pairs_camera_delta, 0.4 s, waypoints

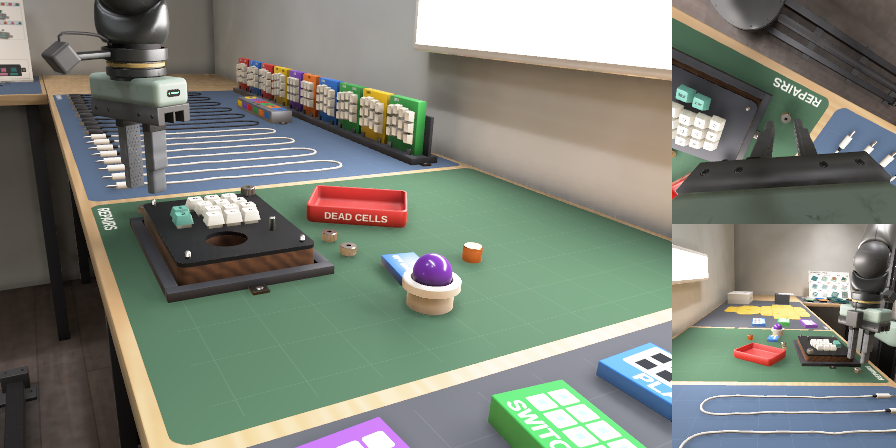R -226 -53 697, -3 94 34, -85 -20 49, 27. Base. Camera 235, 3 -94 -34

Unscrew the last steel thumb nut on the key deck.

position x=+45 y=-16 z=-7 rotation rx=-1.5 ry=+42.0 rz=+14.9 | base forward=+0 left=+0 turn_left=+0.0
